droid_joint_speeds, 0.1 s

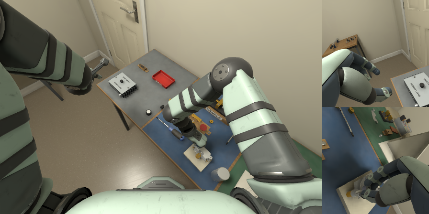R joints 101 -6 36 102 65 -27 122, 335 -171 78, -5 -3 -100, -47 -88 5, 5, tips 13 26 105, 20 43 105, 6 45 105, -8 36 47. L joints 151 -7 -1 127 20 27 70, 540 263 329, 53 -19 -83, -56 -81 -18, 18, tips 13 -18 105, 13 -61 106, 6 -37 62, -9 -34 55. Torso joints 830. Base. Head 0 58. Camera 123 1 747, 53 0 -85, 0 -100 0

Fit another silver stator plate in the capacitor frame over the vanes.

[-0.05, -0.06, -0.05, -0.03, -0.01, 0.06, -0.06, 1.00, 0.011, 0.001, 0.001, -0.001, 0.011, 0.006, 0.000, 0.000, 0.000, 0.000, 0.000, 0.000, 0.00, 0.01, -0.01, 0.00, -0.01, 0.01, -0.01, 0.78, 0.000, 0.000, 0.000, 0.000, 0.000, 0.000, 0.000, 0.000, 0.000, 0.000, 0.000, 0.000, 0.000, 0.000, 0.000, 0.00, 0.00, 0.00]
